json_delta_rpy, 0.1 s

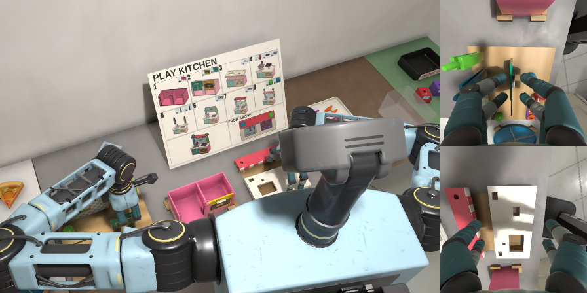R 417 -131 71, 0 0 -100, -97 -23 0, 102, tips 19 -59 131, 19 59 131, -19 59 131, -19 -59 131. L 340 325 91, 0 0 -100, -96 -27 0, 20, tips 19 18 131, 19 -18 131, -19 -18 131, -19 18 131. Base. Camera -221 255 1109, 58 -16 -80, -18 -98 7

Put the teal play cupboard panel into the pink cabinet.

{"right": {"grip": 0.92}, "left": {"position": {"x": 0.5, "y": 0.3, "z": -11.9}}}
